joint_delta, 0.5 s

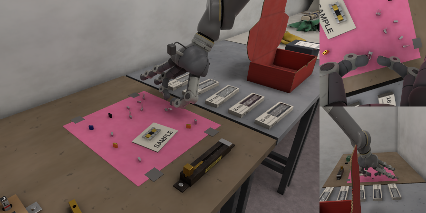R joints 13 37 4 105 39 39 -38, 669 28 28, 29 42 -86, 91 -41 10, 17, tips 0 -21 158, 30 124 158, 0 19 160, -30 125 157. Torso joints 687. Base. Camera 316 577 379, 50 -71 -49, -82 -58 0

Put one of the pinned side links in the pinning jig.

R505511508506521478493500t500500501i500501499m500500500r500501499 B500500500
